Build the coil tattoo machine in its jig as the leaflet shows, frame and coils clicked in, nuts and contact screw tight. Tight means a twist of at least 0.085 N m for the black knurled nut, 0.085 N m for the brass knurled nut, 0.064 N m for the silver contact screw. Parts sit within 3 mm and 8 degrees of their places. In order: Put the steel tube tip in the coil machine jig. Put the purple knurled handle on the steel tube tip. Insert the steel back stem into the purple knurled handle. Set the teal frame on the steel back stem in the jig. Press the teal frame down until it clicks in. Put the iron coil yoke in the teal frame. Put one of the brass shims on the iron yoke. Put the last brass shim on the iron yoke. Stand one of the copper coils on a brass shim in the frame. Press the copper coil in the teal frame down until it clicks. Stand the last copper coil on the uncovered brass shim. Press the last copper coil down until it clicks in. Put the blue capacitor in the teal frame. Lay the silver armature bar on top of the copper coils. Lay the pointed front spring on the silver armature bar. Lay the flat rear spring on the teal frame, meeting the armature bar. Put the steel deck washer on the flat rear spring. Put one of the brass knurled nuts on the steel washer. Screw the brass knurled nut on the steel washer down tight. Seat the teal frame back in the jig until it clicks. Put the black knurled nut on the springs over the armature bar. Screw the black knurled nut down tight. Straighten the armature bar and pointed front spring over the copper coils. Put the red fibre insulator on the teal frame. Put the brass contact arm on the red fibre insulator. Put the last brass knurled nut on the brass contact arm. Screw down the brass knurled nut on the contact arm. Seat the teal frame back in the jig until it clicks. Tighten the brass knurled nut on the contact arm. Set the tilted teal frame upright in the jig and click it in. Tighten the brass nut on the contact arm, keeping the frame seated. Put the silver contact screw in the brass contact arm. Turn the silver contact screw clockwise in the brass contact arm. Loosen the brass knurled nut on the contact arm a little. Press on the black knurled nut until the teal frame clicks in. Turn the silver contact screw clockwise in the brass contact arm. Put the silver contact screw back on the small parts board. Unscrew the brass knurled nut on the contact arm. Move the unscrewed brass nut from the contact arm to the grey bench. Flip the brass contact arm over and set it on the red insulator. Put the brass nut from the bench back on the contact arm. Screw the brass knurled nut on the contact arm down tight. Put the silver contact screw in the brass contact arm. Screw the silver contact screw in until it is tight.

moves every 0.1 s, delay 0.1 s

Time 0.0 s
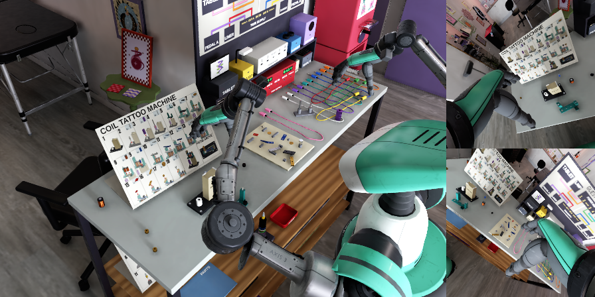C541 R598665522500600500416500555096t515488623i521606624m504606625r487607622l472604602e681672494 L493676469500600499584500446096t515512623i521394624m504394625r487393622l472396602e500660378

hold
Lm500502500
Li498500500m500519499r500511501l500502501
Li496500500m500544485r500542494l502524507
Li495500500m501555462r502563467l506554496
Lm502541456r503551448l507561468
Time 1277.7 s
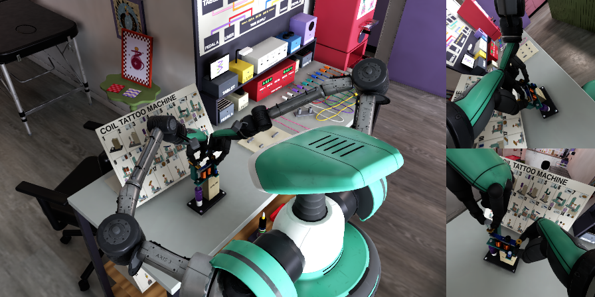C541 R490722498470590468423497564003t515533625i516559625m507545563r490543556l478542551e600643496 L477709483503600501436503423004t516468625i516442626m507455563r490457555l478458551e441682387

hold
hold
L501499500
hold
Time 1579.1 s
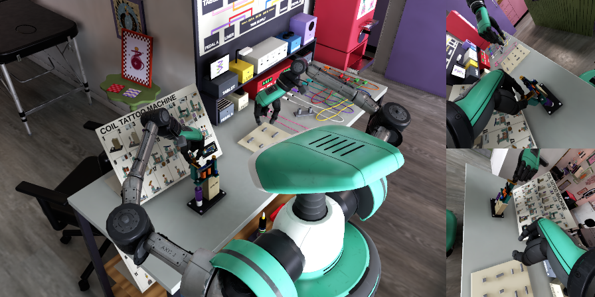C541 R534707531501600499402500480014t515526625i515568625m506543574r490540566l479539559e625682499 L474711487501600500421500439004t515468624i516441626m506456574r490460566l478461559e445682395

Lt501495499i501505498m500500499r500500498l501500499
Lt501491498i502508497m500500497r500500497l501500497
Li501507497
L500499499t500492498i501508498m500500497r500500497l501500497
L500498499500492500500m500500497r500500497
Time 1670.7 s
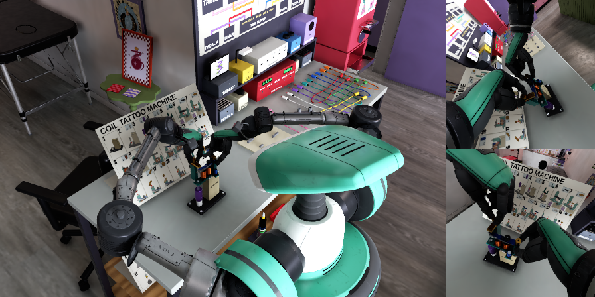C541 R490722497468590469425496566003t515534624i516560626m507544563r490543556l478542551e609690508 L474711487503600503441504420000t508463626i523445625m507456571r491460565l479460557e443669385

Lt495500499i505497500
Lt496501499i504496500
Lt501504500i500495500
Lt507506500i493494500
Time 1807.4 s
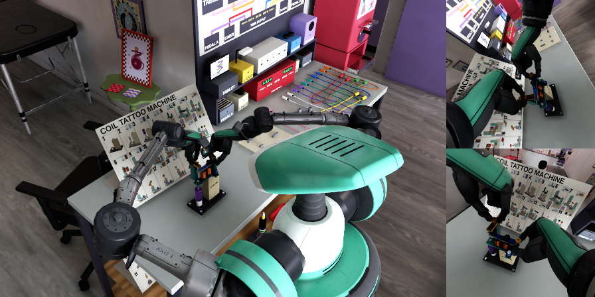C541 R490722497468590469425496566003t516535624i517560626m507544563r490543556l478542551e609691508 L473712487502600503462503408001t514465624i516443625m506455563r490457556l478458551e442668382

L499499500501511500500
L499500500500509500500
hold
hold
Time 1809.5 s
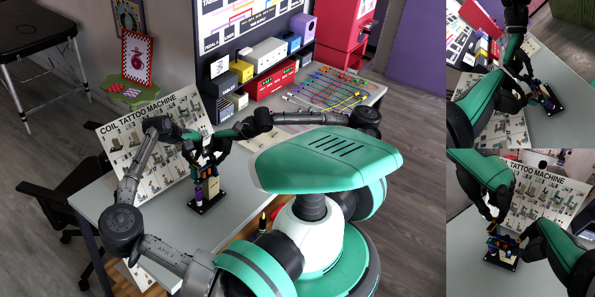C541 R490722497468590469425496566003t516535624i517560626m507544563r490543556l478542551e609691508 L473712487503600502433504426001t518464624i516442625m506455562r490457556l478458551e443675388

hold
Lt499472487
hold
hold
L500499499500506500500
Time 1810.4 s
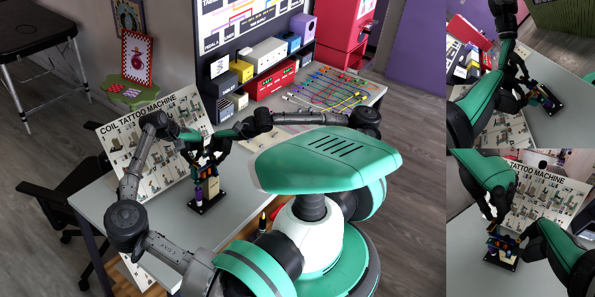C541 R490722497468590469425496566003t516535624i517560626m507544563r490543556l478542551e609691508 L473712487503600502420504440001t518464624i516442625m506455562r490457556l478458551e445676392

hold
Lt498475489i505526487r500500499
L499500501500503500500t499472487i506529485
L498500501500509500500
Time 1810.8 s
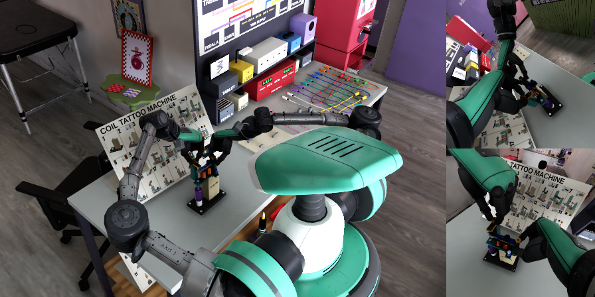C541 R490722497468590469425496566002t516535624i517560626m507544563r490543556l478542551e609691508 L474712487503600502420504441001t517464624i516443625m506455562r490457556l478458551e445676392

L498500501500511500500
hold
hold
hold
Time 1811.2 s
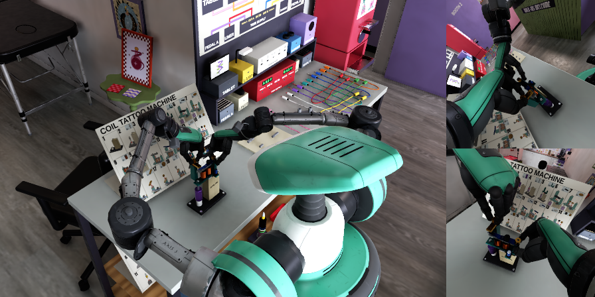C541 R491722497468590469425496566002t516535624i517560626m507544563r490543556l478542551e609691508 L474712487504600501413504450000t517464624i516443625m506455562r490457556l478458551e446677395

L499500500
hold
hold
Lt498473487
L500500500
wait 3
Lt498480492i504521490
Lt499494498i501506498
Lt500501500i500499500
Lt500501500i499498500
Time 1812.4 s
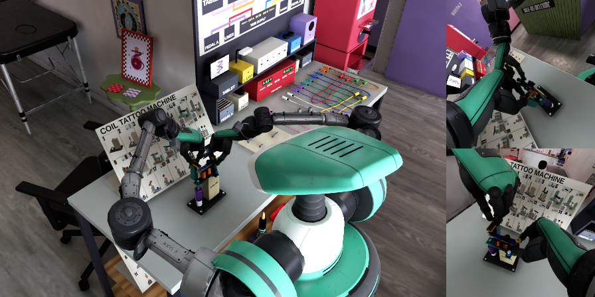C541 R490722497468590469425496566002t516535624i517560626m507544563r490543556l478542551e609691508 L474712486504600501414504450001t517465624i516443625m506455562r490457556l478458551e446677395

L499500500t500501500i500498500
Lt500501500i500498500
Lt499505500i499494500m500500502r500501502l500501501
Lt498506500m500501503r500502504l501501504
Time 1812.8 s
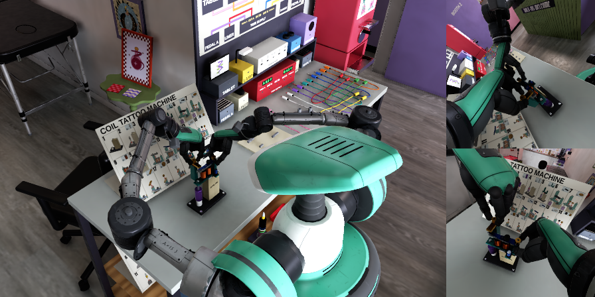C541 R490722497468590469425496566002t516535624i517560626m507544563r490543556l478542551e609691508 L474712487503600501414504450005t517467624i516440625m506455562r490457556l478458551e446677395

Lm500502507l500501503
Lt499502500m500501504r500501506l501501505
Lm500501506
Lm500500505r500501504l500500503
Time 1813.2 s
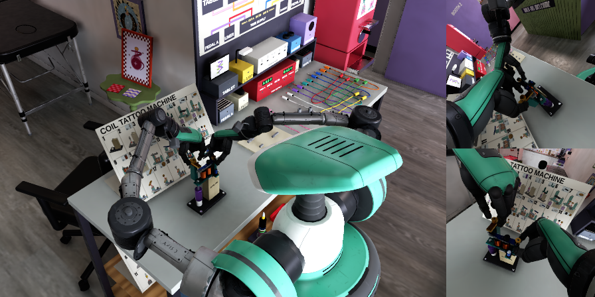C541 R490722497468590469425496566002t516535624i517560626m507544563r490543556l478542551e609691508 L474712487504600501414504450012t516473624i515434625m506456568r490459562l478460556e446677395

Lm500500505r500500502l500500502
Lr500500502
Lr500500502
Ll501500501
L499499500500499500500m500500501
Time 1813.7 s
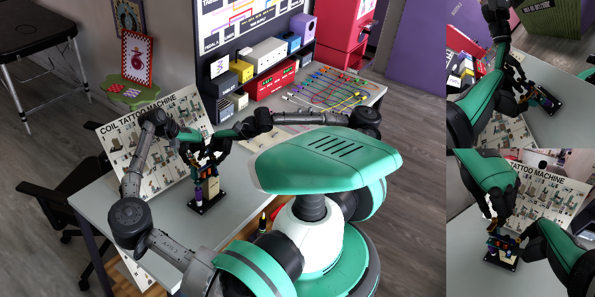C541 R490722497468590469425496566002t516535624i517560626m507544563r490543556l478542551e609691508 L474712487504600501414504450012t516473624i515434625m506457574r490460566l478460558e446677395

L499499501500497500500
L499499501500496500500l500501501
L499500500500496500500
L499500499500496500500
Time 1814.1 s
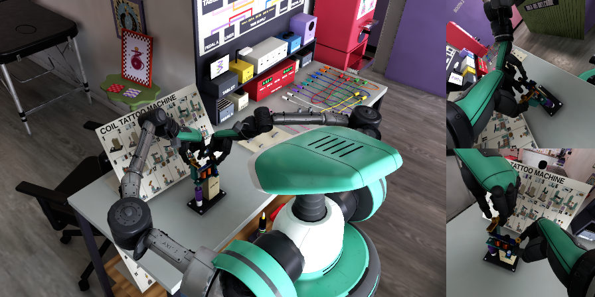C541 R490722497468590469425496566002t516535624i517560626m507544563r490543556l478542551e609691508 L474712487503600501416504447012t515473624i515434625m506457574r490460566l479461559e446677395

L499500499500496500500
L499499499500496500500
L500499499500496500500
L500500500500496500500
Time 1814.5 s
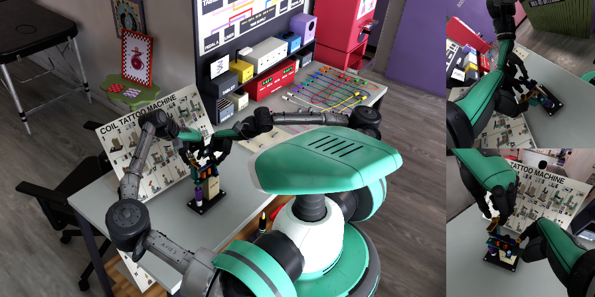C541 R490722497468590469425496566002t516535624i517560626m507544563r490543556l478542551e609691508 L473712487503600501419503442012t515473624i515434625m506457574r490460566l479461560e445677393

L500500500501496500500
L499500499501496500500
L499499499500495500500
L499499500500495500500
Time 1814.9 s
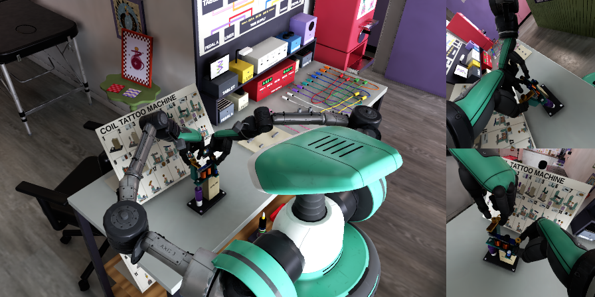C541 R490722497468590469425496566002t516535624i517560626m507544563r490543556l478542551e609691508 L473712487503600502422504437012t515473624i515434625m506457574r490460566l479461560e444677392

L500499500500496500500
L500500499500496500500
L500500499500496500500
L500500499500496500500
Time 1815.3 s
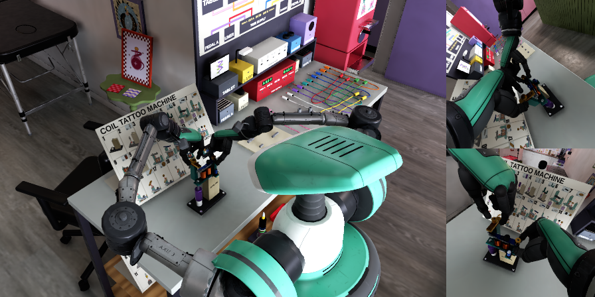C541 R490722497468590469425496566003t516535624i517560626m507544563r490543556l478542551e609691508 L473712487503600502426504432012t515473624i515434625m506457574r490460566l479461560e444676390

L500499499500496500500
L499499500500496500500
L499500500500496500500
L500500499500496500500
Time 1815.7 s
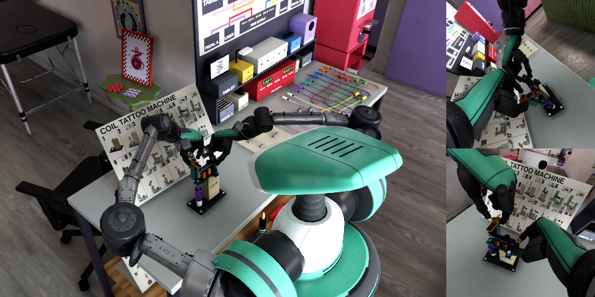C541 R490722497468590469425496566003t516535624i517560626m507544563r490543556l478542551e609691508 L473712487503600502431503428012t515473624i515434625m506457574r490460566l479461560e443675389

L500500499500496500500
L500499499501496500500
L500500500500496500500e499496495
L499499499500495500500e499495495
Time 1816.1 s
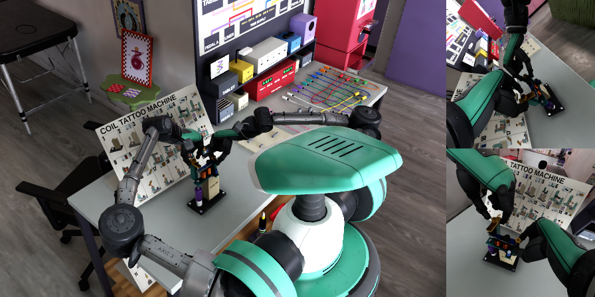C541 R490722497468590469425496566003t516535624i517560626m507544563r490543556l478542551e609691508 L473712487503600503434504425012t515473624i515434625m506457574r490460566l479461560e443675388

L499499500500495500500e500495498
L499498499500496500500
L500501499500496500500
L500501499500496500500
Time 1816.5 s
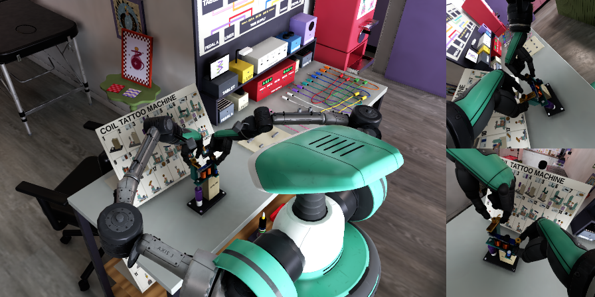C541 R490722497468590469425496566003t516535624i517560626m507544563r490543556l478542551e609690508 L473711487502600502439503421012t515473624i515434625m506457574r490460566l479461560e443673387

L500500500500496500500
L500500500500496500500
L500499500501496500500
L499499499501496500500
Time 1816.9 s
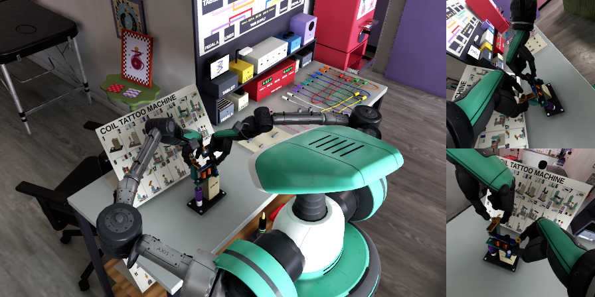C541 R490722497468590469425496566003t516535624i517560626m507544563r490543556l478542551e609691508 L473712487502600503444503417012t515473624i515434625m506457574r490460566l479461560e442672386

L499499499500496500500
L499500499500496500500
L500500500500496500500
L500500499500495500500
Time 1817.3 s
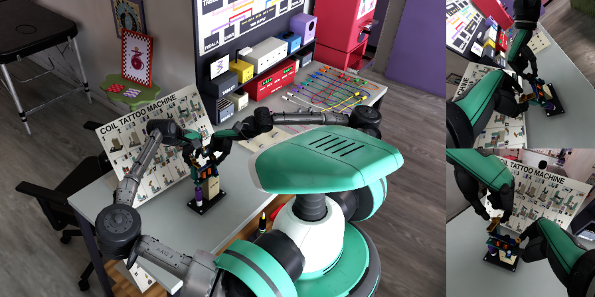C541 R490722497468590469425496566003t516535624i517560626m507544563r490543556l478542551e609691508 L473712487502600503449504414012t515473624i515434625m506457574r490460566l479461560e442671385

L500499499500495500500
L500499499500496500500
L500500500500496500500
L499500500500496500500
